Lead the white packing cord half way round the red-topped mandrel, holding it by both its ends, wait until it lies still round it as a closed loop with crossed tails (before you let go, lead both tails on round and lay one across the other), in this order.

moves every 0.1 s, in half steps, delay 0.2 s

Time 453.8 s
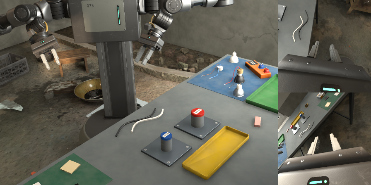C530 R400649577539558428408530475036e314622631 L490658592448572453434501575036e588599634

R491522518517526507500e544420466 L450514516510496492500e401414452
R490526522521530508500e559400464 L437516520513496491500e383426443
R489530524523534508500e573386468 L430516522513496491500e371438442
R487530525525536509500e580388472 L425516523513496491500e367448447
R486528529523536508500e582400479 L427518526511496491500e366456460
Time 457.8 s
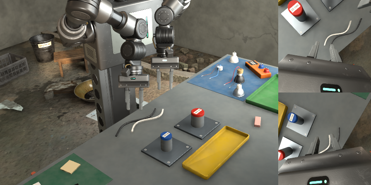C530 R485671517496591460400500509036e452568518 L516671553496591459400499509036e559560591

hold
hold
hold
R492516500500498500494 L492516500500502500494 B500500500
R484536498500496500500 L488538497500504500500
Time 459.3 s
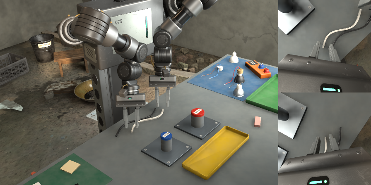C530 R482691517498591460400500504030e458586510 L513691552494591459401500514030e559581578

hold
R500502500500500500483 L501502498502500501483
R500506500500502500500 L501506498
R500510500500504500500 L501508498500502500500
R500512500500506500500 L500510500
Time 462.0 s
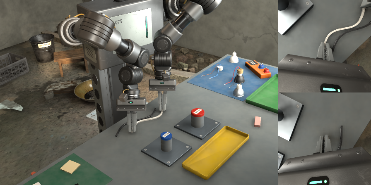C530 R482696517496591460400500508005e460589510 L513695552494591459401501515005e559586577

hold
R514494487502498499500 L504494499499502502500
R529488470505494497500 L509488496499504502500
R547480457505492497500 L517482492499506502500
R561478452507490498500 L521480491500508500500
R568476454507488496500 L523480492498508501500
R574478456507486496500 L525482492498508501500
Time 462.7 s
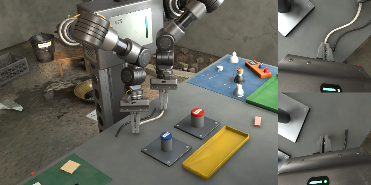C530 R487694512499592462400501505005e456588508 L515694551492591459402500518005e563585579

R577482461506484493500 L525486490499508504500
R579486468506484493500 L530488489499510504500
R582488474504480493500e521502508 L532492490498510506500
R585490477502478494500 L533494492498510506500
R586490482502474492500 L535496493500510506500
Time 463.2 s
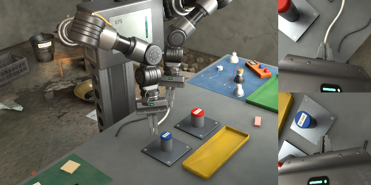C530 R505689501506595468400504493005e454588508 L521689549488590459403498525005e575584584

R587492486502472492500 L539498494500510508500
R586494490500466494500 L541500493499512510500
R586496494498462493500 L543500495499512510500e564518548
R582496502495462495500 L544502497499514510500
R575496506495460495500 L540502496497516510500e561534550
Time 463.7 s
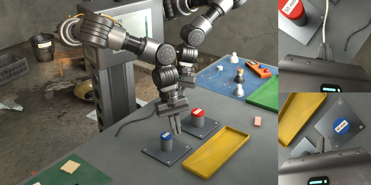C530 R526687497517595473405509471005e462590510 L530689547478589460406492534005e590588594

R567496512495460495500 L538502496497518512500e564548553
R560498514493460494500 L538502496497518512500e555544550
R555498519491460495500 L536502495497518512500
R548498523490460497500 L533504494497518512500
R541496526490460497500e519496513 L527502493497518512500
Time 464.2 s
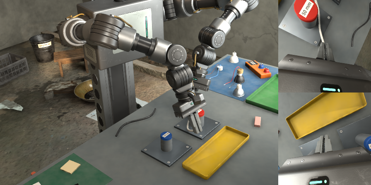C530 R544686499530593477421511440005e469593514 L540689546465586463413485547005e605596606

R536498526490460497500e517494513 L527504491495518511500
R532498527488460499500 L525502490493520511500
R528498528486460498500 L525504490493520511500
R523498531486460498500 L523502490493520511500
R519498530486460498500e501506498 L520502489492518512500
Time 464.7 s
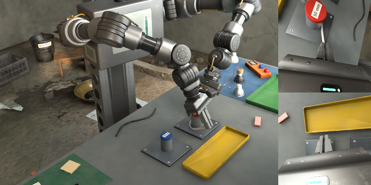C530 R555686505539590481446505416005e474592517 L547690544451580466423479561005e611602613

R517498529484462498500e499510496 L518502488492518512500
R513500530484464500500e500502500 L516502486493518511500
R511500530484464500500e501506498 L516500486491520510500
R506498531483462502500e499504498 L514500487489520509500
R503498528481462501500e502500501 L512500487489518509500
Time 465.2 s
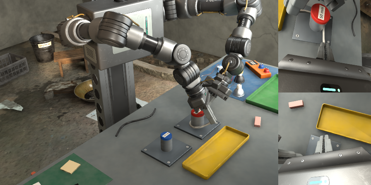C530 R560686512546587483476493403005e475592518 L553691541438573471437476573005e613607615

R501500527481464503500 L510502486490518508500
R500500525478466504500 L508502486490518506500
R498498524480466505500 L508500486490516506500
R497498520482472504500e505494505 L505500489491514504500
R496500514486480505500e499510496 L504502493494510500500
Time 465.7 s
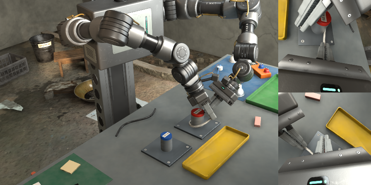C530 R560686519549586483508477403005e476591519 L556691538429566475451479585005e612611612

hold
R499498502498496501500
hold
hold
hold
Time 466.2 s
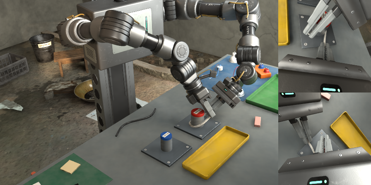C530 R560686522549585482523468408005e476592519 L556691536426564478458482589005e611612610

R499500504496492501500 L501500496496504501500
R497500510489484503500 L502500492494508500500
R494500515481476507500 L503500490492512500500
R491500516478470511500 L501500488490514497500
R491498516478468513500 L501502488486516496500
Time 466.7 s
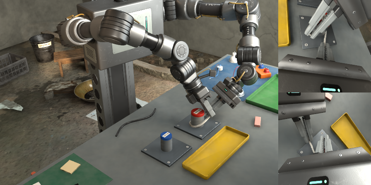C530 R560685523549585482528465411005e476591519 L557691535426563478460484590005e610612610

R491498516478466511500e509488513 L499502487487518494500
R488500515477466508500e501498502 L499502487487518494500
R488502515477466508500e501500502 L498502485486516496500e487508480
R488504513478466506500e503494505 L498502485488516497500e488512482
R491504512480466505500 L497502487488516499500e486508482
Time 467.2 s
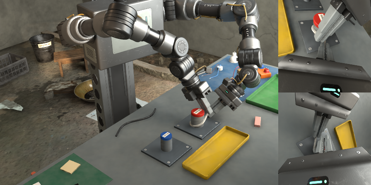C530 R558685527547586479554453430005e479587523 L557691532425564482473495596005e607612605

R488506513480464505500e497498497 L495500486486518498500e482506481
R487508511481464503500e486514484 L493502486485518500500e485508479
R487512511482462499500e480520476 L492502483485516502500
R487512509484464498500 L492502485484516504500
R490510508486470496500 L491500487484512504500
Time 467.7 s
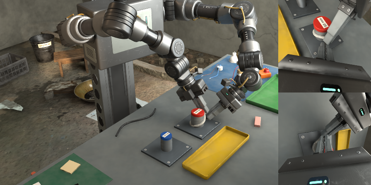C530 R555687530550584478573446459005e478587522 L556692528423563486487506599005e604614600

R492508506490478497500e482516481 L492500492487510503500
R495504503496486499500e486516484 L495498495
L497500497
hold
hold
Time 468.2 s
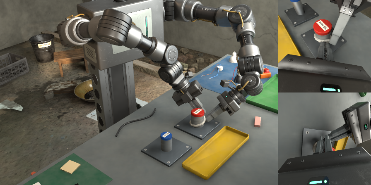C530 R553689531556581482579441482005e474591518 L554692526421560487497517598005e601617598

R500500500
L500500500500500500510
L500500500500500500505
hold
hold
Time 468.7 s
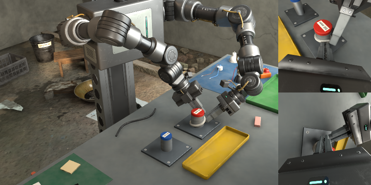C530 R552689531556581483579441483005e474591517 L554692525421559487497517598005e601617598

hold
R500500500498500499500
hold
hold
hold
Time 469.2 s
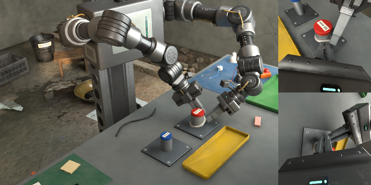C530 R552689531556581482579441483005e474591517 L554692525421559487497517598009e601617598

hold
hold
hold
hold
hold
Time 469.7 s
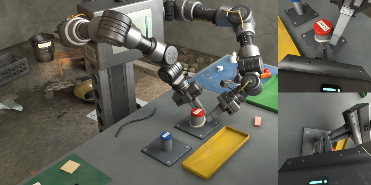C530 R552689531556581482579441483005e474591518 L554692525421559487497517598009e601617598

hold
hold
hold
hold
hold
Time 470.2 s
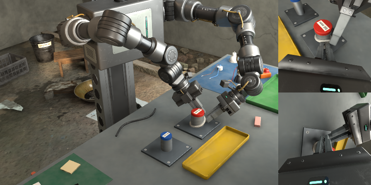C530 R552689531556581482579441483005e474591518 L554692525421559487497517598009e601617598

hold
hold
hold
hold
hold
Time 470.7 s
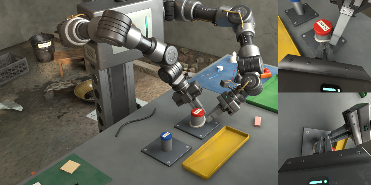C530 R552689531556581482579441483005e474591518 L554692525421559487497517598009e601617598

hold
hold
hold
hold
hold
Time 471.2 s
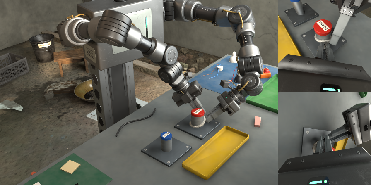C530 R552689531556581482579441483005e474591518 L554692525421559487497517598009e601617598

hold
hold
hold
hold
hold
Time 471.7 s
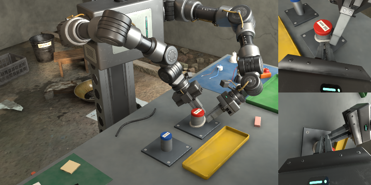C530 R552689531556581482579441483005e474591518 L554692525421559487497517598009e601617598

hold
hold
hold
hold
hold
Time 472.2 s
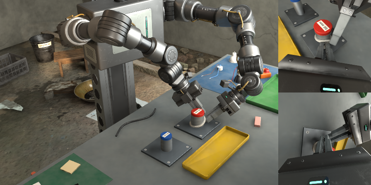C530 R552689531556581482579441483005e474591518 L554692525421559487497517598009e601617598

hold
hold
hold
hold
hold
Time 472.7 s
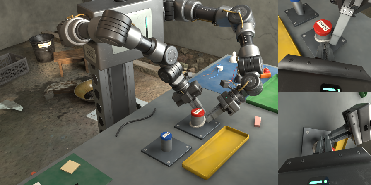C530 R552689531556581482579441483005e474591518 L554692525421559487497517598009e601617598

hold
hold
hold
hold
hold
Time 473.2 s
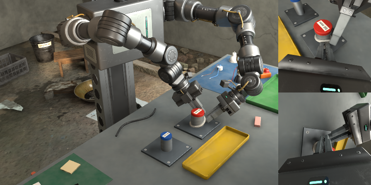C530 R552689531556581482579441483005e474591518 L554692525421559487497517598009e601617598

hold
hold
hold
hold
L499500496500498500500
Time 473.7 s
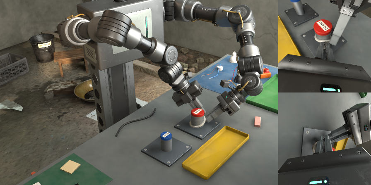C530 R552689531556581482579441483005e474591518 L554692525421559487497517598009e601617598

L498500491500496500500
L499500489500494500500
L501498490500494500500
L501498490500494500500
L508494494500494500500
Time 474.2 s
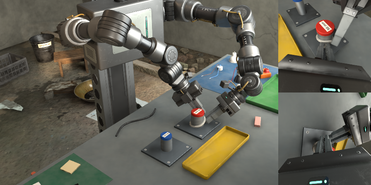C530 R552689531556581482579441483005e474591518 L554692524421559485494517598009e601618597

L522484504501492496500
R498502501498496508500 L536472512503488490500
R495504505497490520500 L540466519505480483500
R490504506494484529500 L541464526506474479500e535442553
R490506506493482535500 L541462532504472476500e534438559
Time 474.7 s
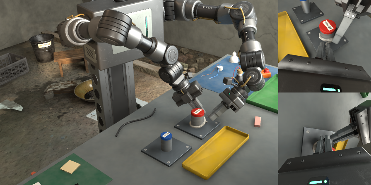C530 R552689531554582482581444485005e474591518 L559689524425563480487516598009e604614600

R491506504491480535500e532496527 L541460538505472474500e529438560
R491508504491480535500e534506526 L539456546507472475500e524442563
R489510503493480535500 L534460544506476477500e523452560
R489510503493480535500 L528466541505480481500e516464548
R491506504492484531500 L519478528503488488500e507472529
